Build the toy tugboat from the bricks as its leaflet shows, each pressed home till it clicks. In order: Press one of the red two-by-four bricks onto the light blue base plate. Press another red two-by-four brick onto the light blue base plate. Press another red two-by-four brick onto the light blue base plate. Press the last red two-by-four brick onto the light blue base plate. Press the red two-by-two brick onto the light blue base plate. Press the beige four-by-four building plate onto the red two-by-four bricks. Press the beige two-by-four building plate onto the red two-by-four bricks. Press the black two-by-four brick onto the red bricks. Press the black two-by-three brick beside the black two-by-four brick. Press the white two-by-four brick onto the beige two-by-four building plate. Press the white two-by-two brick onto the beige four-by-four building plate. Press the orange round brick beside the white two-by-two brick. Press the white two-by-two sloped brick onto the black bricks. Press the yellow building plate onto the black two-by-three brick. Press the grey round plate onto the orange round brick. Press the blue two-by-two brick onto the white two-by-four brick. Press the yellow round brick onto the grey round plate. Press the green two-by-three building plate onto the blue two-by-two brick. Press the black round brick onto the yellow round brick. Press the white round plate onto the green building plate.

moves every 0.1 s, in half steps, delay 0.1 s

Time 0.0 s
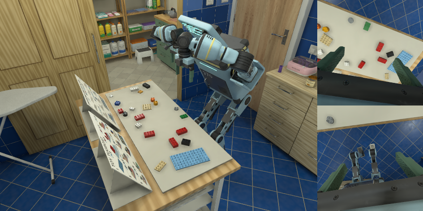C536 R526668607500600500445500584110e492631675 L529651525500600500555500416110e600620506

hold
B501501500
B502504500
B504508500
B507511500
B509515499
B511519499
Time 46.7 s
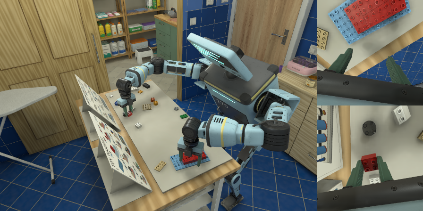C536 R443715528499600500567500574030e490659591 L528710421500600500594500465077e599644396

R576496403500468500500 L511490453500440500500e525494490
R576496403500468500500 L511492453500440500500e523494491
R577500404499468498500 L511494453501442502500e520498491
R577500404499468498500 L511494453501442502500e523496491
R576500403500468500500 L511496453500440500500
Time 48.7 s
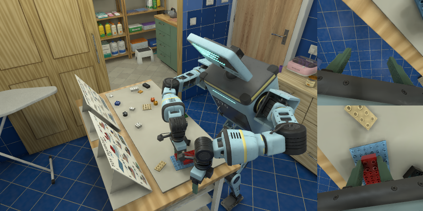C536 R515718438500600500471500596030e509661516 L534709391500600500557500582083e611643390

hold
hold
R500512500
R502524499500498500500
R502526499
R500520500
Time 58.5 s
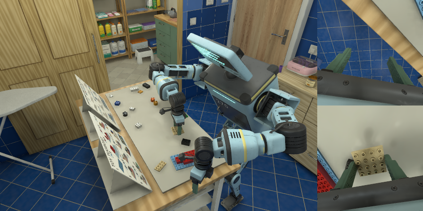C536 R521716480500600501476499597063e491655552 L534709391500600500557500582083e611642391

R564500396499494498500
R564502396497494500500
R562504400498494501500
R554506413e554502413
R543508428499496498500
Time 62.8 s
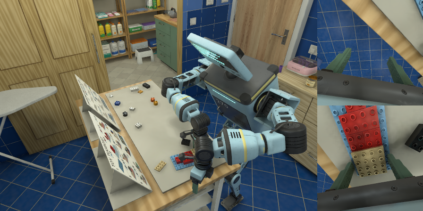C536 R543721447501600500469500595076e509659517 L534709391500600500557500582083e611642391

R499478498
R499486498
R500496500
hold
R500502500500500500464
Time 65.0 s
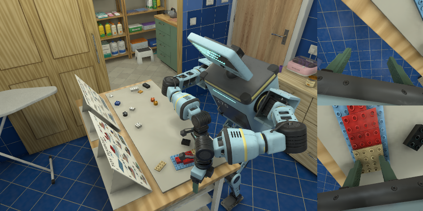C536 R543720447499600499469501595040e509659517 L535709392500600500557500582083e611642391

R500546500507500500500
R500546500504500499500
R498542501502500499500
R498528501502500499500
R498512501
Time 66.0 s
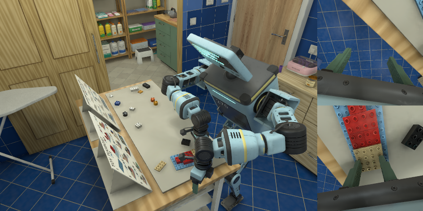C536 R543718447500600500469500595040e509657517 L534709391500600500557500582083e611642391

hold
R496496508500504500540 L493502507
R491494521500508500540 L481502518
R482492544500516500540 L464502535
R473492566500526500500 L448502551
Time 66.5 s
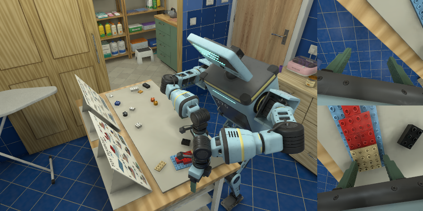C536 R541716452500600500476500597071e506656521 L530710395500600500557500582083e607642392

R462492588500534500500 L431502568
R456494604500540500500 L419504579
R453496614500544500500 L413508585e411504558
R452496617500544500500 L413512585e411510565
R452496617502544499500 L415516584e413518571
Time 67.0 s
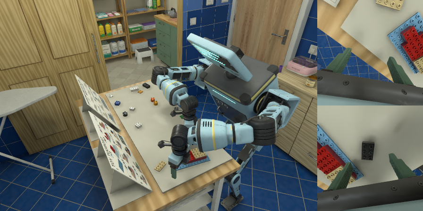C536 R530715476500600499509501600082e494653542 L511711414500600500557500582083e590643402

R454498615502546499500e477492624 L420522581e418526575
R454498615503546500500e486494630 L431526568
R454498615503544500500e496504633 L445530554
R454500615502544499500e508510636 L466530531
R453500614502544499500e521508637 L483524514
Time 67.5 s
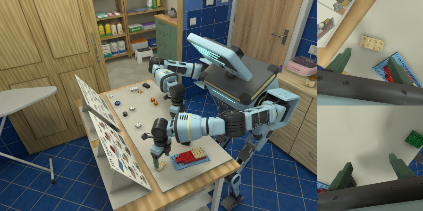C536 R515714510500600499552500585082e490653584 L492718433500600500557500582083e568651422

R453500614503544500500 L495514503
R453498614501544502500
R453500614500544500500
R453500614500544500500
R453500614503544500500
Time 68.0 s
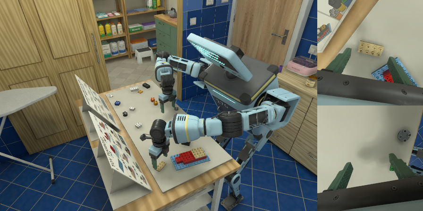C536 R502714542500600499583500556082e503660620 L492720433500600500558500582083e568652423

R452500612503544500500
R452502612502544499500
R453502614500544500500
R451502615501546502500
R450500613501544502500e570528544
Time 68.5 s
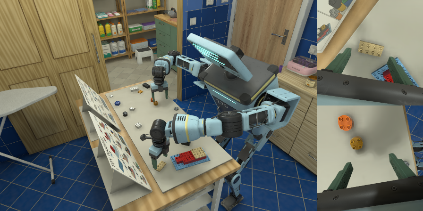C536 R489714573500600499598500517082e525669642 L492720433500600500558500582083e568652423

R450502613502544499500e560528533
R452502612502544499500e549522524
R452502612501544502500e543518519
R451504615501544502500e535514515
R451504615500544500500e520506508
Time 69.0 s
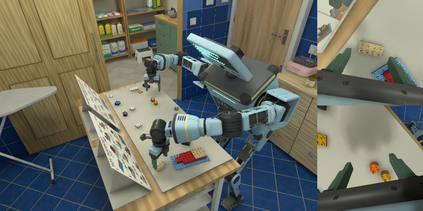C536 R476714604500600500597500476082e538675649 L492720433500600500558500582083e568652423

R450504613500544500500e510506503
R449504612503544500500
R450506606503542500500
R457506592501536502500
R464506574501530502500
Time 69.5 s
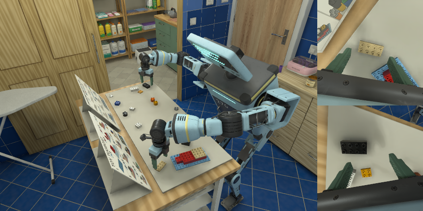C536 R464716633501600499580499440082e539674649 L492720433500600500558500582083e568652423

R474508550501520502500
R484508529501512502500
R491504511
hold
R500500500
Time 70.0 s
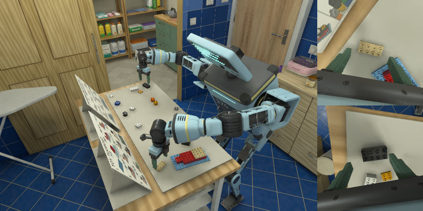C536 R460717641500600499573500432082e537673648 L492720433500600500558500582083e568652423

hold
L500502500
L500510500
L498520501
L498532501500502500500
L498538501500504500500
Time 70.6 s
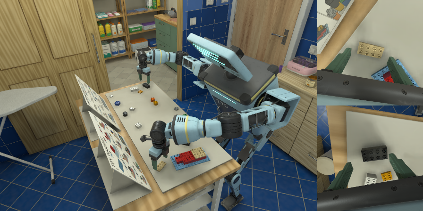C536 R460717641500600500573500432082e537673648 L492723433500600500558500582083e567654423

L498536501
L498524501500502500500
L498512501
hold
hold
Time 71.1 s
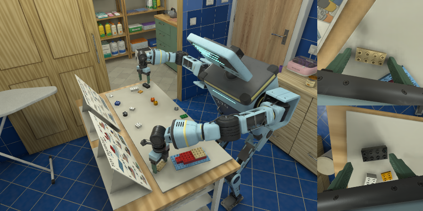C536 R460717641500600500573500432082e537673648 L491730434500600500559500580083e566658424

L500500500500500500460
L500500500500500500460
L500500500500500500460
L500500500500500500460
L500500500500500500490
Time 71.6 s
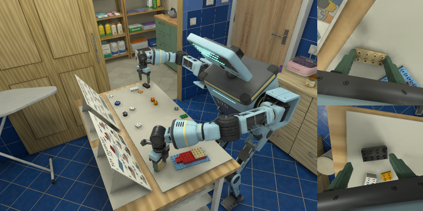C536 R460717641500600500573500432082e537673648 L491730434500600500560500580063e566658424

L500500500500500500490
L500500500500500500490
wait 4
L503490500
L506478501500496500500
L515462504500488500500
L530452508500478500500
L554450514500464500500
L573460520502450499500
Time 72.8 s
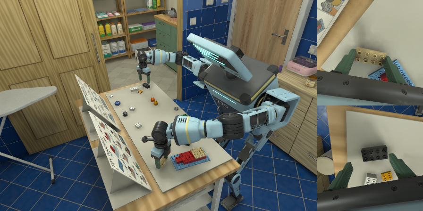C536 R460717641500600500573500432082e537673648 L496721435499600500549501587063e572649418

L582474523502444499500e554438462
L584486522502442499500
L584494522502440499500
L581502521502442499500
L573510520500450497500
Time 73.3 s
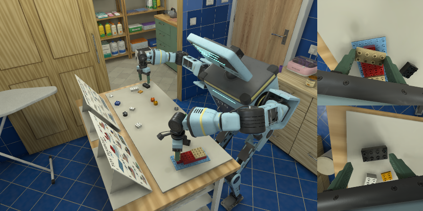C536 R460717641500600500573500432082e537673648 L518716441499600500498500600063e586635409

L559514515499458498500e528496478
L539516510500472500500e517512479
Re499506498 L521516505502486499500e509506489
L507510503502494499500
L501502502
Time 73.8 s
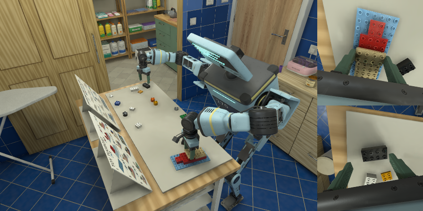C536 R460717641500600500573500432082e537674648 L530719444500600500471500596063e591634405

hold
hold
R505508497500504500500 L501506502
R510518493500510500500 L502510503498498501500
R511528492500512500500 L502512503
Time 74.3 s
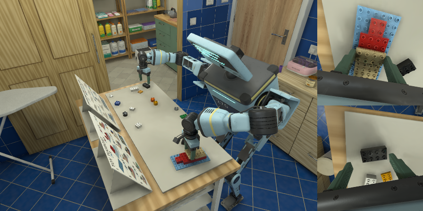C536 R461719641500600500572500430082e537674648 L530720444500600500470500595063e591634405

R511534492500512500500 L503510500
R509534496 L504510499
R503526498500502500460 L506510498
R500514500500500500460 L504508502
R500504500500500500460 L503508505
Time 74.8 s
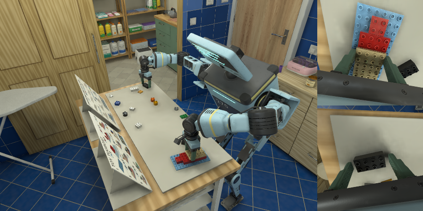C536 R463727639500600500567500426065e540675649 L531722444499600500469500595063e590635405

R499500498500500500460 L502506506
R500500500500500500490 L499506506
R500500500500500500490 L500516503
R498500501500500500490 L500528500
L499536498502500499500
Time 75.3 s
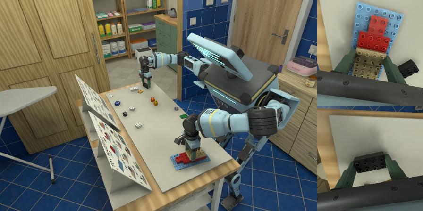C536 R463726639500600500567500426062e540675649 L531723445499600499470500595063e590636405

L500538500
hold
L500534500
L500520500
L500506500
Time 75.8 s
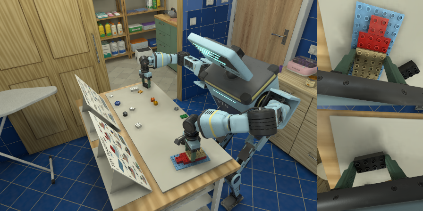C536 R463727640500600500567500426062e540675649 L531723445499600499470500595063e590636405

L500502500
hold
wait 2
L500502500502500499513
hold
hold
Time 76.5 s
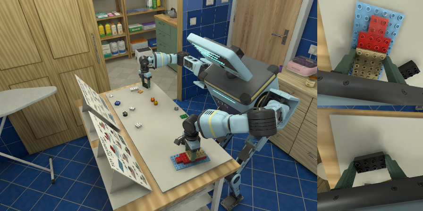C536 R463727639500600500567500426062e540675649 L531723445499600500470500595070e590636405

hold
R502498499 L500498500
R503492493 L502488499
R506484484500502500500 L508474497
R513478459e503508500 L526458489e535488480
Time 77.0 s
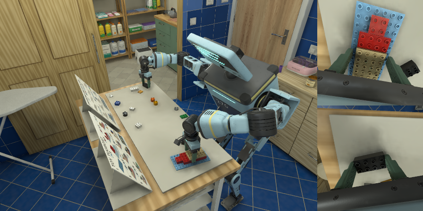C536 R463725638500600500567500426062e540675649 L531722444500600500470500595076e591635405

R520474435500504500500e503508500 L549446475e560492463
R527474410500506500500e500502500 L578448462e586498449
R533476394500506500500e493498497 L600456451e608512441
R534480385500506500500e484496494 L611470446e621532439
R536482384499508498500e474492491 L611482446499500498475e622540448
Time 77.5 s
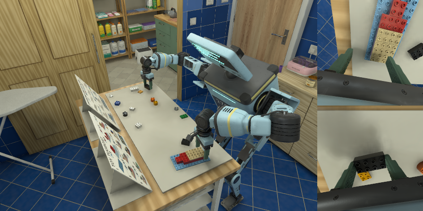C536 R469719616499600500563501423062e539675649 L550709435499600500469500595076e616637391

R535484383499508498500e465486485 L600494451e613548459
R535486383499506498500e457482481 L583504461e595548472
R535488383499506498500e448480475 L556512473
R534490385499508498500 L531514485
R533492384500508500500 L513510494
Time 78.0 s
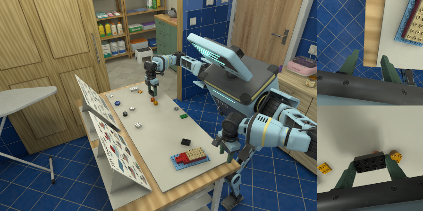C536 R479715584500600500558500419062e527670643 L572709425500600500469500595051e638647385

R534490381500508500500
R535490383499506498500
R533492384499506498500e429462430
R533494384500508500500e426458420
R533492384498508501500e431462409 L500500500
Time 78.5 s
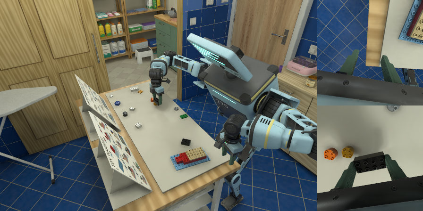C536 R488713555500600500553500415062e511663630 L573709424500600500469500595051e638647385

R535494383498508501500e436464398
R533494384500508500500
R533494384499508498500
R535496383499506498500
R535496383498506501500e471476376
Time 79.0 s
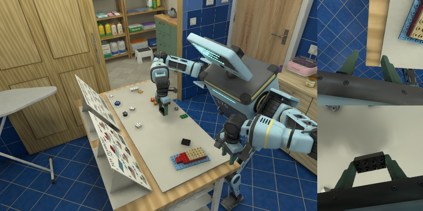C536 R499711520500600500546500411062e492653594 L573709424500600500469500595051e638647385

R535498383498508501500e481480376
R535498383498508501500e492484374
R534498381500506500500e500490375
R532500382500506500500e509494381
R532502382498506501500e519496384
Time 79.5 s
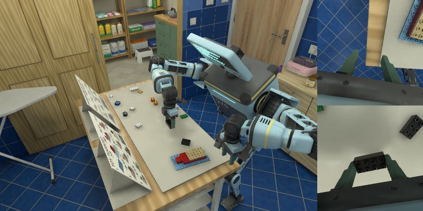C536 R509711488500600501541501409062e491649560 L573709424500600500469500595051e638647385

R533504384498506501500
R535504383500508500500
R535508383500508500500
R531510388498506501500
R526514401498506501500
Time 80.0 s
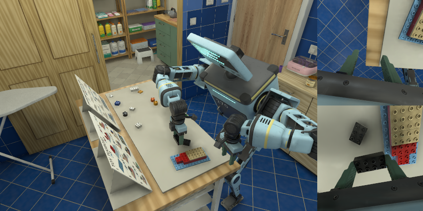C536 R518712459500600501535501406062e499650534 L573709424500600500469500595051e638647385

R521516419
R512518448498502501500
R503516473
R499510491
R499504498
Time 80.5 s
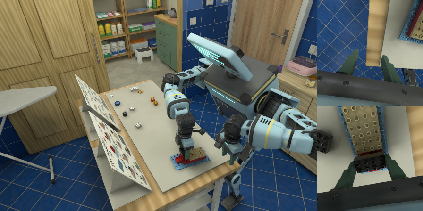C536 R523716441499600500532501405062e509655517 L573709424500600500469500595051e638647385

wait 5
R498500501
hold
hold
hold
R500510500
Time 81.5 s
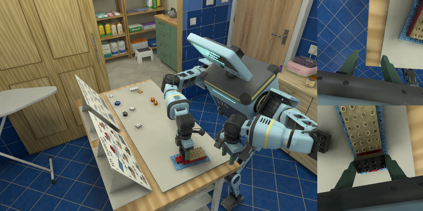C536 R523717440499600500532500405062e509655517 L573709424500600500469500595051e638647385

R500518500
R503518500
R506514498
R506508501
R503508505500500500500
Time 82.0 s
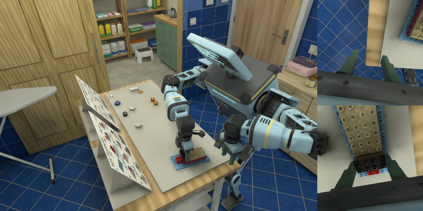C536 R524720440499600500532500405062e509657517 L573709425500600500469500595051e638647384

R499504506
R497504507
R498516504
R498528501
R497536500
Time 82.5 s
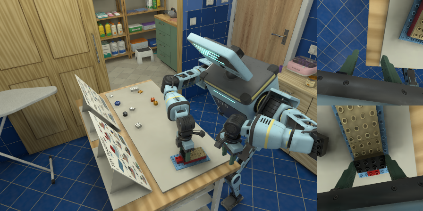C536 R524720441499600499531499405062e509657517 L573709425500600500469500595051e638647385

R497538500
hold
R498534501
R498520501
R497506500
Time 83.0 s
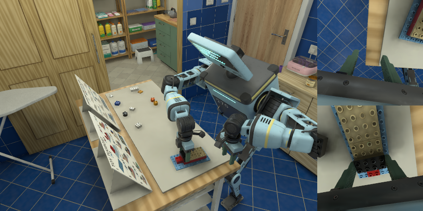C536 R524721441499600499531499405062e509657517 L573710425500600500469500595051e638647385

R497504500
hold
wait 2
R500500500500500500500
hold
hold
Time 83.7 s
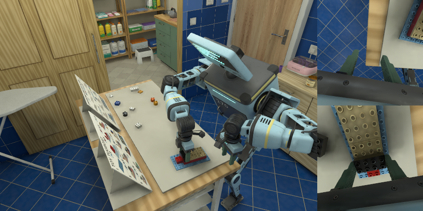C536 R524721441499600499532499405062e508657517 L573709424500600500469500595051e638647385

hold
R499500498500500500514
hold
R500500500
hold
hold
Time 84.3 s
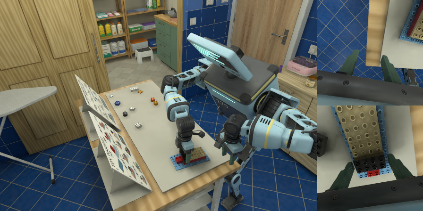C536 R524721441499600499532499405076e509657517 L573709424500600500469500595051e638647385

R500492500
R498482501
R498472501
R500464500501500502500
R496470508501498502500
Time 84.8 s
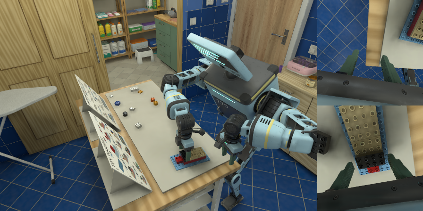C536 R523715441499600499532500405076e509654518 L573709424500600500469500595051e638647385

R491482521502496499500
R481490543500490497500 L496496505500502500500
R473494566500484500506 L489492512500506500500
R462494588500478500500 L477490526500512500500
R455496603500476500500 L463492541500516500500
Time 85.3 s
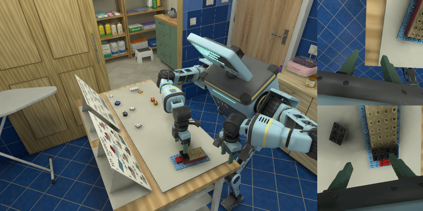C536 R517712455499600500543500410082e500652531 L570708427500600500474500597051e635645385

R453498607500474500500 L447496560500522500500
R452498609500472500500 L436498572500528500500e397472528
R451498611502472499500e469498612 L430502581500532500500e389474537
R451500611502472499500e477500614 L428506585500534500500e387482545
R452500609502474499500e486504615 L426512586500534500500
